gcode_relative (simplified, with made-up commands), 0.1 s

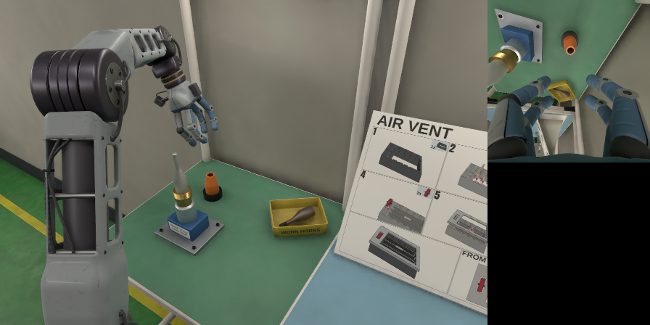R 855 221 224, 11 -36 -93, 96 27 1, 54, tips 18 -35 146, 18 35 146, -18 34 147, -18 -34 146. Camera 241 -374 684, 66 50 -55, 57 -82 -6

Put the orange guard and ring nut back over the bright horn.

G91 G1 X0.6 Y0.1 Z-16.8 A-1.4 B-0.7 C7.7 S53.3
